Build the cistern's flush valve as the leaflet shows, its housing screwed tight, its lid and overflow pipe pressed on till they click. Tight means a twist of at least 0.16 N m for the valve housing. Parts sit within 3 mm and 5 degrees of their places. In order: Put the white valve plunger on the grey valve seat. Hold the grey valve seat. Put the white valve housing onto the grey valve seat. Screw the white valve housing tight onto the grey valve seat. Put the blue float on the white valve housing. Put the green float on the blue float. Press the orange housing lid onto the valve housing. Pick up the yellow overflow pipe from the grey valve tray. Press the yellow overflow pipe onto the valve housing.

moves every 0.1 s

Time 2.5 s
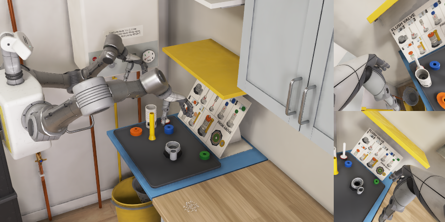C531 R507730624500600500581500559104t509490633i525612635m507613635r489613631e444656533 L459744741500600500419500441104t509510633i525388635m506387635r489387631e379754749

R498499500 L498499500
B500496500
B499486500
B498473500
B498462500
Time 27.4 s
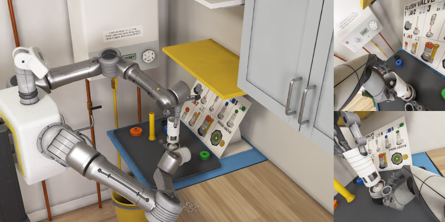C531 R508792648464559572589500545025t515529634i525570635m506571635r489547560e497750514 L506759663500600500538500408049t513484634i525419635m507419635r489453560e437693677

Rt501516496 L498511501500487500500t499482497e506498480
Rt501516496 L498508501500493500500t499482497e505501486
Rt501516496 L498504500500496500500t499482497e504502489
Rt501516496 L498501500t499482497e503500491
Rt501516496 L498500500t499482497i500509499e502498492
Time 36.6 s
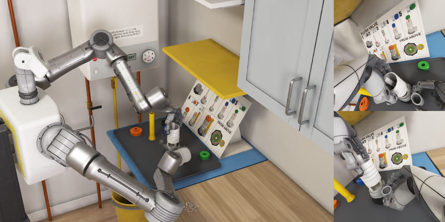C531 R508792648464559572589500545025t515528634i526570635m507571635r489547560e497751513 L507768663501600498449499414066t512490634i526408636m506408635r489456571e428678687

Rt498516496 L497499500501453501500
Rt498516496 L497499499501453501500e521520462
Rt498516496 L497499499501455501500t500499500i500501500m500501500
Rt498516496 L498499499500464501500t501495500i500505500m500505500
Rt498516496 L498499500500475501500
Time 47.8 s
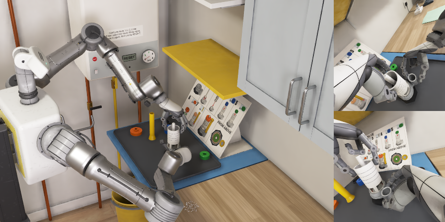C531 R508792647464559572589500545031t514523634i525570635m506571634r489547560e497750513 L507769663501600500402501518054t513484634i525413636m506416635r489454561e413676706

R499498498t500501500i500503500m500503500r500498505 L498496500t499509500i500492500m500491500r500502505e503494494
R505493487t500499500i500506501m500505501r500498506 L498482501t498511500i500492500m501490500r500501506e499480489
R513485471t499497500i500507501m500507501r500498506 L498463501t499506500i500496500r500501506e494464483
R515486475498496497500t499493500i500511501m500511501r500499505 L496473512t500501500r500501505e493475491
R513492494496490493500t498490500i500512500m501512500r500499504 L494502528t500498500m500501500r500501505e494501508
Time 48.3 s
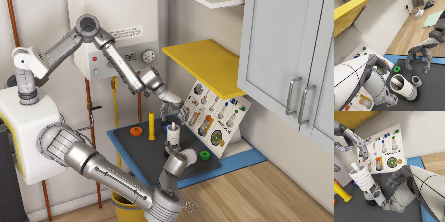C531 R514787638463561570587498548049t513518634i525582636m506583636r489544569e497741506 L506759666501600500402501518072t511494634i525405636m507405635r489456569e411665703

R513498509494487490500t498491500i500511500m501511500r500500503 L494524543500499501500t501496500i500503500m500503500r500501503
R513500513494487489500r500500502 L495530547t500493500i500502500r500500501
R512499510494487489500m500503500 L495528544500499500500t500499500i500499500m500501500
R511498506494487489500 L493526540t500499500i500501500m500501500
R511497506494487490500 L492526539500499499500t500501500
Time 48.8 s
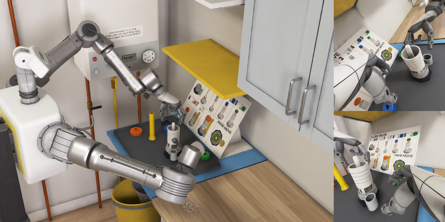C531 R521788643461575553571488569065t512510634i525591636m507592635r489544571e505726516 L504774690500600500401500517066t512490634i525407636m507408635r489456571e407675713

R511498508494487490500 L493526541
R512498510493487489500 L494525539
R512499509493487489500 L495521533
R511499509494487489500 L496515524501499500500
R510499508494487489500 L496509515
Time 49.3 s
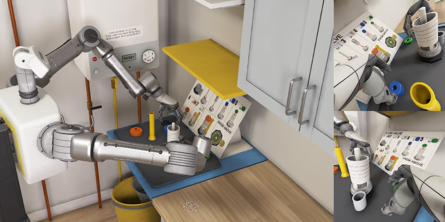C531 R528789647466588535549485586065t512510634i525591636m507592635r489544571e511712531 L502786707500600500401500516065t512490634i525408636m507409635r489456571e406682716

R510498508494487490500 L497505508
R511498508494487490500 L497502503
R510499509493487489500
R510499509493487489500
R510499509494487489500e501495530 L498500499
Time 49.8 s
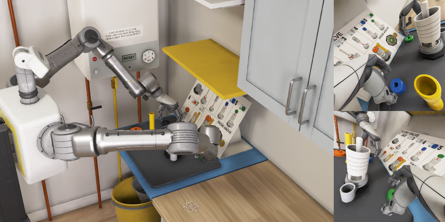C531 R534789651477595519525488596065t512510634i525591636m507592635r489544571e512703546 L502787709500600500401500516065t512490634i525408636m507409635r489456571e406683716

R510499509494487489500
R510499508494487490500
R509499508494487490500
R508499508494488490500
R507500507495490491500
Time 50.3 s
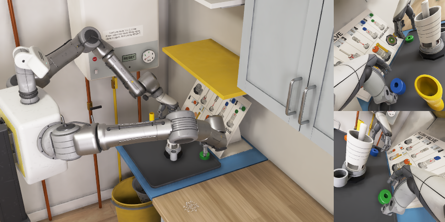C531 R542790655494600503497497600065t512510634i525591636m507592635r489544571e511700560 L502787709500600500401500516065t512490634i525408636m507409635r489456571e406683716

R505500505497492494500
R503499502498495496500
R501499501
R500499500499499499500
hold
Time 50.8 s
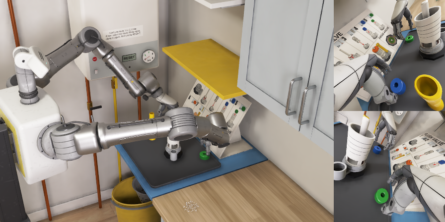C531 R544790656500600500490500600065t512510634i525591636m507592635r489544571e511700564 L502787709500600500401500516065t512490634i525408636m507409635r489456571e406683716

hold
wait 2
L497500498
L496500498
hold
hold
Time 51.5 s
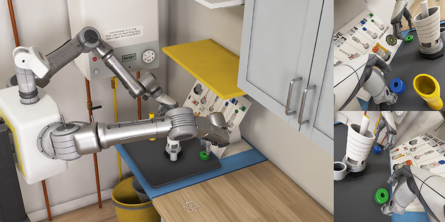C531 R544790656500600500490500600065t512510634i525591636m507592635r489544571e511700564 L502787709500600500401500516065t512490634i525408636m507409635r489456571e406683717

L497509498
L497518498
L496521499
L497518500t500498500i500501500m500502500
L498511500t501495500i500504500m500505500
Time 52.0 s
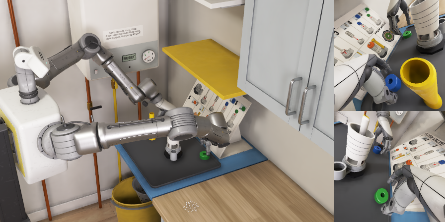C531 R544790656500600500490500600065t512510634i525591636m507592635r489544571e511700564 L501796709500600500401500516064t512489634i525409636m507410635r489456571e404693720

L498505498t501492500i500508500m500509500
L498501498t502490500i500510500m500510500
Lt502489500i500511500m500511500
Li500505500m500505500
Lt500502500i500505500m500501500
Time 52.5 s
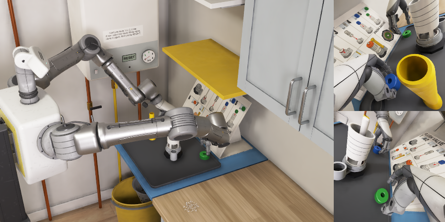C531 R544790656500600500490500600065t512510634i525591636m507592635r489544571e511700564 L501796709500600500401500516042t514479634i525420636m507420636r489456571e404695721

Lt500499500i500502500m500502499
Lt500494499i500504499m500505498r500500498
L498490496t501488498i500504499m500506498r500500497
L499472492t501488498r500500497e507470487
L500459485t501487498i499505499m500506499r500500497e508459482
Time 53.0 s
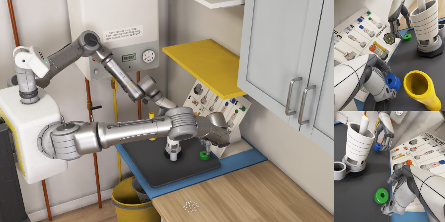C531 R544790656499600500490500600065t512510634i525591636m507592635r489544571e511700564 L502789707501600500401501516041t514478634i526422635m507422635r489456568e404689720

L500458476499500500500t501488498m500507499r500500497
L500461471t501488498r500500497e503471486
L501462470t501488498r500499497e502475487
L501463470t501488498r500499497e502478488
L501462470t501488498r500499497e502477487
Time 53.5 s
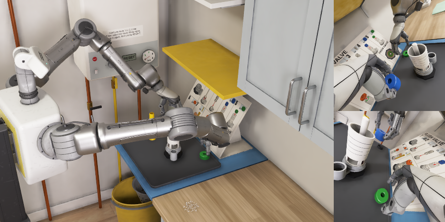C531 R544790656499600500490500600065t512510634i525591636m507592635r489544571e511700564 L503767692501600499401501516040t514478634i525422635m507422636r489455563e403674715

L501461470t501488498r500499497e503475484
L500462469t501488498e504474481
L501467467t501488498r500499498e506478480
L502476464t501488498r500499499e509485481
L503485463t501488498e512491482
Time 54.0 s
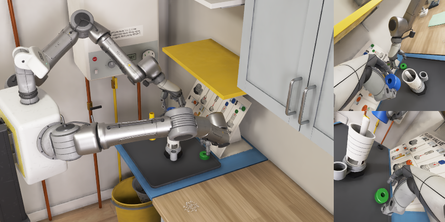C531 R544790656500600500490500600065t512510634i525591636m507592635r489544571e511700564 L505751674500600499401501516040t514478634i525422635m507422636r489454560e404661706

L502493465t501488498
L501498471t501488498
L500499480t501488498
L499499489t501488498
L498499495t501488498
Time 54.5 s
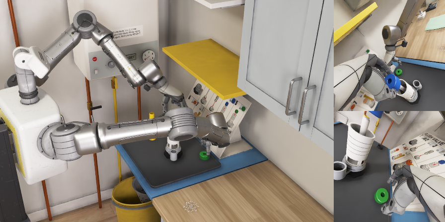C531 R544790656499600500490500600065t512510634i525591636m507592635r489544571e511700564 L507750662500600500401500516040t514478634i525422635m507422636r489454560e408659701

Lt501488498
Lt501488498
Lt501488498
Lt501488498
Lt501488498
Lt501488498
Lt501488498
L499499501t501488498
Lt501488498
L498499501t501488498
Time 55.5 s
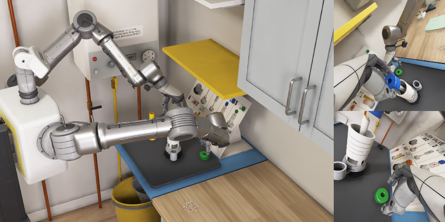C531 R544790656500600500490500600065t512510634i525591636m507592635r489544571e511700564 L507750662500600499401500516040t514478634i525422635m507422636r489454560e409660701

Lt501488498
Lt501488498
Lt501488498
L497501498502500500500t501488498
L497503497503500500500t501488498
L497506498502500500500t501488498
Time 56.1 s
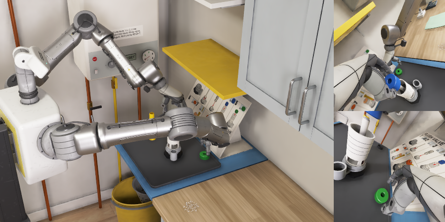C531 R544790656499600500490500600065t512510634i525591636m507592635r489544571e511700564 L507751662500600502401500516040t514478634i525422635m507422636r489454560e409660700

L497510499t501488498
L498512500t501488498
L498512501t501488498
L498513501t501488498e506511502
L498514500t501488498
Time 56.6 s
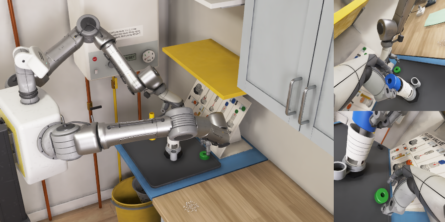C531 R544790656500600500490500600065t512510634i525591636m507592635r489544571e511700564 L507758662500600502401500516040t514478634i525422635m507422636r489454560e411665702

L498513500t501488498
L498513500t501488498
L498508500t501488498
L498504500t501488498
Lt501488498
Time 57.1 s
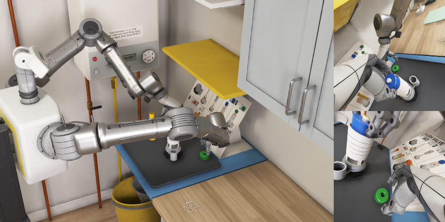C531 R544790656499600500490500600065t512510634i525591636m507592635r489544571e511700564 L507763662500600502401500516040t514478634i525422635m507422636r489454560e413670704

Lt501488498
Lt501488498
Lt501488498
R498499500500499499500 Lt501491499i500504500m500505499
R497498501500493499500 L498498501t500497500i500501500m500502500
R497498501500486500500 L498497500t500501500i500499500m500499500
R497499501500485500500
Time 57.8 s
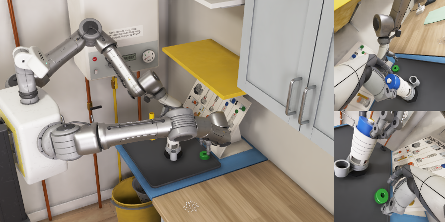C531 R543790656500600500480500598065t512510634i525591636m507592635r489544571e511702566 L506762662500600502401500516042t514479634i526421636m507421636r489454560e412669704

R497499501500487500500 L498498500t500501500i500499500
R498498500500491500500 L498497500i500499500m500499500
R497498500500494500500 L498497500t500503500i500497500m500497500
L498497500t499506500i500493500m500492500r500501503
L498496500t500501500i500499500m500498500r500502506
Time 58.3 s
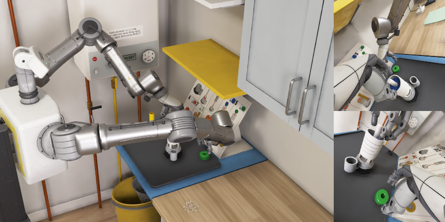C531 R543790657500600500465500594065t512510634i525591636m507592635r489544571e511705568 L507761662500600502401500516049t513483634i526418636m507417636r489454561e412669704

R499499500 L498485500t500502500i500497500m500497500r500503507
L495475503t499504500i500496500m500496500r500502507
L483481515t499508500i500491500m500492500r500501505e484483504
L470493528t498510500i500489500m500490500e474491519
L463499535t499509500i500491500m500491500r500500502e468498527
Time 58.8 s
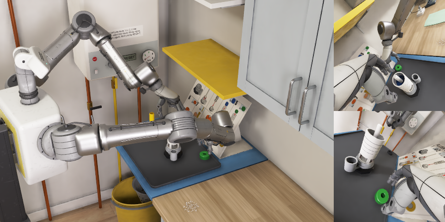C531 R543790656500600500465500594065t512510634i525591636m507592635r489544571e511705568 L500754668500600503401500516066t512491634i526408636m507408636r489457570e404662707

L462501536t499505500e467499526
L463501535e466498522
L464500533i500499500e465498520
L464499533499500501500e465497517
L463500534e465496514
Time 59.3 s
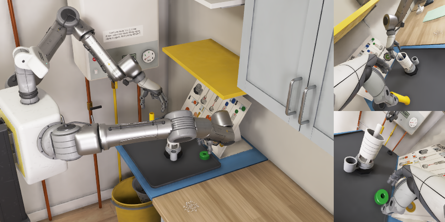C531 R543790657500600500465500594065t512510634i525591636m507592635r489544571e511705568 L481754687501600502401500516077t511496634i526403636m507402636r489457571e383661720

L464502533
L467505531e467507515
L471511527
L476519522
L482528516
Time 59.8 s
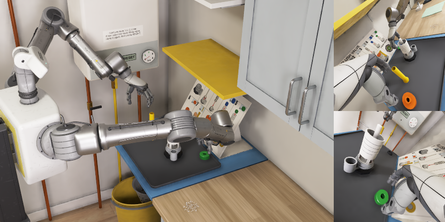C531 R543790657500600500465500594065t512510634i525591636m507592635r489544571e510705568 L464759702500600501401500516077t511496634i526403636m507402636r489457571e364666729

L488535511499500500500
L492541507
L495545504
L496542502
L496535501
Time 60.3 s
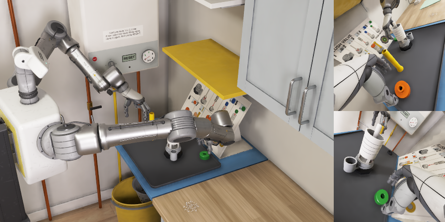C531 R543790657500600500465500594065t512510634i525591636m507592635r489544571e510705568 L460781707500600500401500516077t511496634i526403636m507402636r489457571e363686736

L497524500
L498515500
L499508499
L499503499
hold
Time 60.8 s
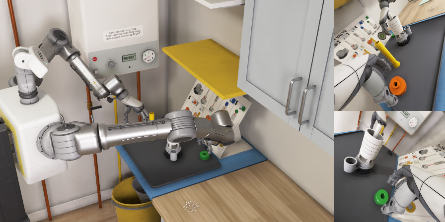C531 R543790657500600500465500594065t512510634i525591636m507592635r489544571e510705568 L460789707500600500401500516077t511496634i526403636m507402636r489457571e363694738

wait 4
R499499498 L500499498
hold
hold
hold
R499509499
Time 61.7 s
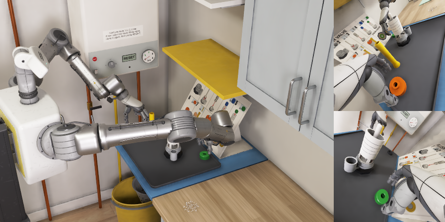C531 R543790657500600500465500594065t512510634i525591636m507592635r489544571e511705568 L460789707500600500401500516077t511496634i526403636m507402636r489457571e363694738

R499518499
R499519499
R500516499500499499500t500502500i500499500m500498500
R499510499t501505500i500495500m500495500
R498505498500500500500t501508500i500492500m500491500 L499499499
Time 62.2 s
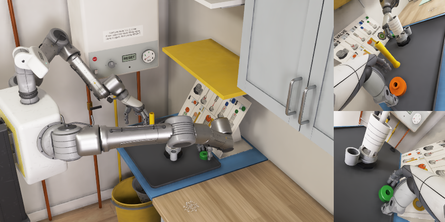C531 R543798657500600500464500593064t512511634i525591636m507591635r489544571e510712570 L460789707500600500401500516077t511496634i526403636m507402636r489457571e363694738

Rt502510500i500490500m500490500
Rt502511500i500489500m500489500
Ri500495500m500495500
Rt500499500m500499500
R499496499t500503499i500498499m500498499
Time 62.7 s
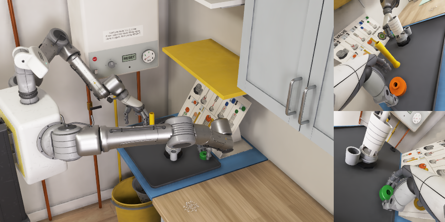C531 R543799656500600500464500593042t514521635i525580636m507580636r489544571e510712570 L460789707500600500401500516077t511496634i526403636m507402636r489457571e363694738

R495480495t500507498i500496499m500496498r500500497
R490464489t501512498i500495499m500495498
R484458481t500511498r500500497
R479460474t501511498i499494499m500494499r500500497
R478461472t501511498r500500497
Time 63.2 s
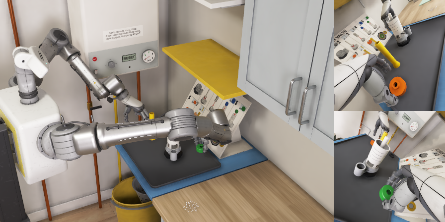C531 R537783649501600500465500593040t514522634i526579635m507579635r489544568e511696558 L460789707500600500401500516077t511496634i526403636m507402636r489457571e363694738

R478462473t500511498r500500497
R478463474t500511498r500501497
R478463474t500511498r500501497
R477463476t500511498r500501497
R477466481t500511498r500501497
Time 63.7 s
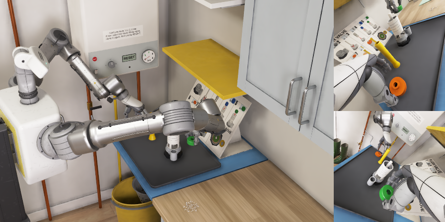C531 R526763635501600501465500594040t514522634i526578635m507578635r489545563e506678539 L460789707500600500401500516077t511496634i526403636m507402636r489457571e363694738

R478472491t500511498
R479478504t500511498r500501499e494483504
R480485519t500511498r500501499e497486519
R481491531t500511498
R481496539t500511498
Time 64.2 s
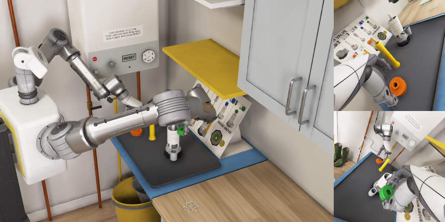C531 R515753640500600500464500593040t514522634i526578635m507578635r489546560e503669542 L460789707500600500401500516077t511496634i526403636m507402636r489457571e363694738

R482498544t500511498
R484499540t500511498
R486499533t500511498
R489498523t500511498
R493499513t500511498
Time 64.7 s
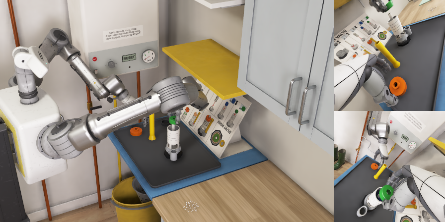C531 R507753660500600499464501593040t514522634i526578635m507578635r489547560e502668560 L460789707500600500401500516077t511496634i526403636m507402636r489457571e363694738

R497499506t500511498
Rt500511498
R499499500t500511498
Rt500511498
Rt500511498
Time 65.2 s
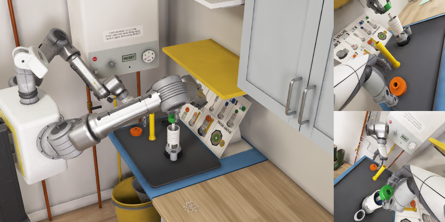C531 R507753662500600500464500593040t514522634i526578635m507578635r489547560e502668562 L460789707500600500401500516077t511496634i526403636m507402636r489457571e363694738

Rt500511498
R499500498t500511498
R500501497t500511498
R500502497501500501500t500511498
R500505498t500511498
R500509499t500511498
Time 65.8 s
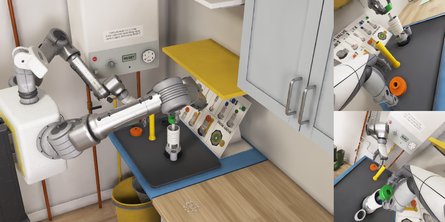C531 R507754662499600501464499593040t514522634i526578635m507578635r489547560e503670561 L460789707500600500401500516077t511496634i526403636m507402636r489457571e363694738

R499512499t500511498
R499513499t500511498
R499513499t500511498
R499512499t500511498
R499508499t500511498
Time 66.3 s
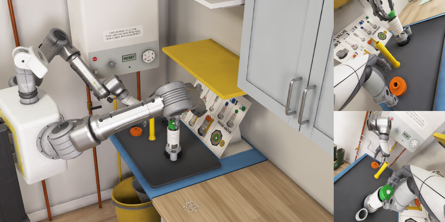C531 R507761662499600501464499593040t514522634i526578635m507578635r489547560e505674562 L460789707500600500401500516077t511496634i526403636m507402636r489457571e363694738

R499503499t500511498
Rt500511498
Rt500511498
Rt500511498
Rt500511498
Rt500508499i499496500m500495499 L500501499
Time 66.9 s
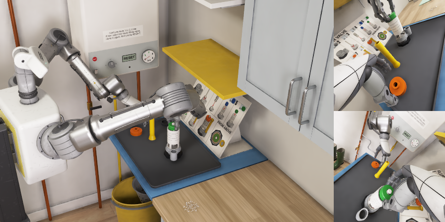C531 R507762662499600501464499593040t514522634i526578635m507578635r489547560e505675562 L460789707500600500401500516077t511496634i526403636m507402636r489457571e363694738

Rt500503500i500499500m500498500 L499510499
R500498499t500499500i500501500m500501500 L499519499
L499521499e507518501
R499497499t500499500i500501500m500501500 L499518499m500501500
Ri500501500m500501500 L499512499t501497500i500504500m500505500
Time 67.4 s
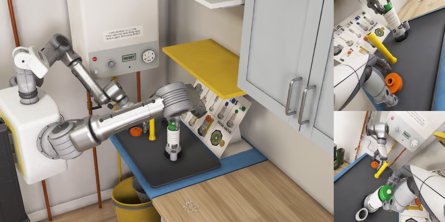C531 R507762662499600501464499593044t514520634i526580635m507580636r489547560e505675562 L460799707500600500401500516077t511496634i526403636m507403636r489457571e365701739

R499497498t500497500i500503500m500503500 L500505499t501493500i500507500m500508500
R499497499t499494500i500507500m500508500r500499503 L499502499t502490500i500510500m500511500
R499495499t499491500i500510500m500510500r500499506 Lt502490500i500511500m500511500
R499485499m500509500r500499507 Lt501491500i500504500m500505500
R500475495i500505500r500499506 Lt500502500i500504500
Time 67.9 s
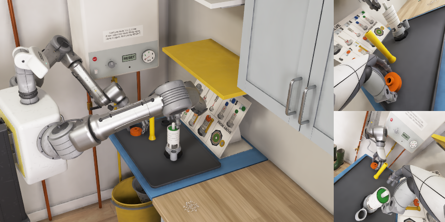C531 R507757662499600501464499593063t512511634i526590636m507591636r489545566e504673561 L460800707500600500401500516056t513486634i526414636m507414636r489457571e365703739

R502480477r500499505 Lt500497500m500503499
R505491458t500499500r500498504 Lt500488499i499507499m499508498r500499497
R508497448 Lt501478497i499509499m499511497r500500497
R508499447 Lt501478496i499509498r500500497
R507499453 Lt502476496i499511498m500512497r500500497
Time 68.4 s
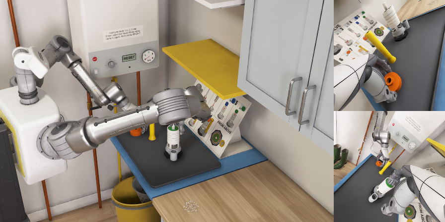C531 R511753639500600502465498594065t512510634i526591636m507592636r489543571e503669541 L460799707500600500401500516053t513485634i526416635m506416635r489457568e365703739

R505498462499500500500 Lt501477496i499512498r500500497
R503499474e499506479 Lt501477496r500500497
R502500483e501508487 Lt501477496r500499497
R501500490 Lt501477496r500499497
Lt501477496r500499497
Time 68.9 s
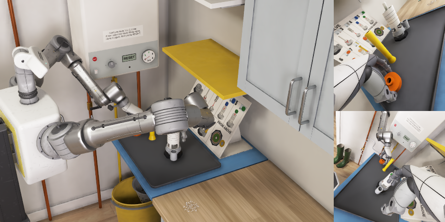C531 R513753628500600501465499594065t512510634i526591636m507592636r489543571e502671529 L460800707500600500401500516053t513485634i526416635m507416635r489455563e365703739

R499499498 Lt501477496r500499497
Lt501477496
Lt501477496r500499499
Lt501477496r500499499
L499495499t501477496
L500476499500502500500t501477496
